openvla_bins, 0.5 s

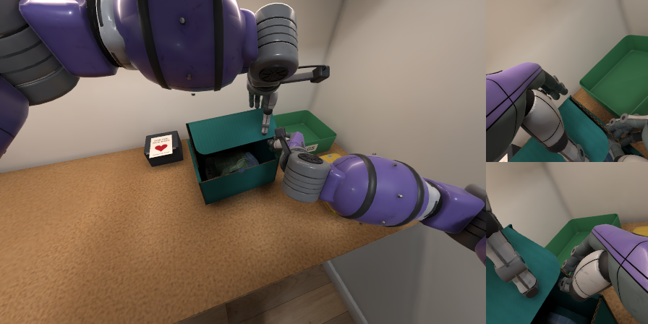R 87 -62 487, -51 -15 85, 81 -43 41, 0, tips 15 42 123, 20 56 125, 4 55 124, -13 51 122. L 54 -125 442, 0 59 80, 2 80 -59, 95, tips 15 9 124, 21 -101 126, 4 -102 125, -13 -101 122. Base. Head 0 46. Camera 465, 0 -70 -72

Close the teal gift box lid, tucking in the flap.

128 128 128 128 128 128 0 128 128 128 128 128 128 128 128 128 128 128 128 121 129 140 127 116 117 192 128 123 129 128 131 129 128 130 128 127 131 128 128 128 128 128 128
